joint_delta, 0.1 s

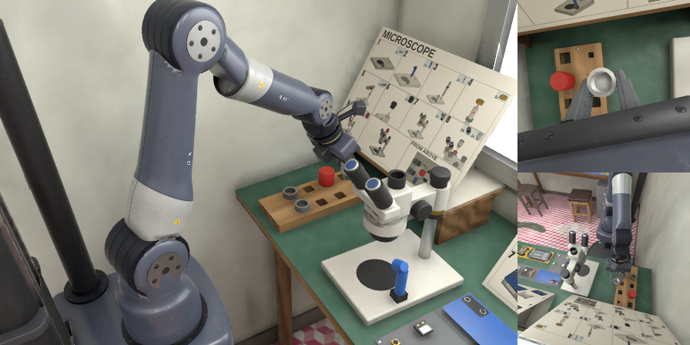R joints -14 27 97 -6 27 10, 558 114 147, 49 8 -87, 15 -99 0, 33. Torso joints 408. Base. Camera -2 -611 766, 34 75 -57, 89 -45 -6

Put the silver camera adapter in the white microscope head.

R533444500504556497467 B500500500
